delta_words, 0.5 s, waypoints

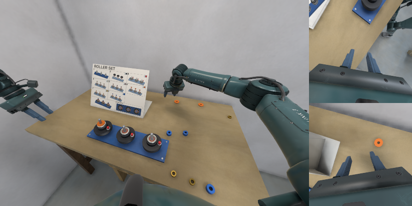R 101 375 572, -11 90 43, 98 1 22, 55. L -514 343 349, 34 94 2, 7 0 -100, 38. Base. Camera 490, 0 61 79, 100 0 0

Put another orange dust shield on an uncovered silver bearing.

R right 65 down 57 away 55 tipnear 1 cw 10 L right 0 B500500500
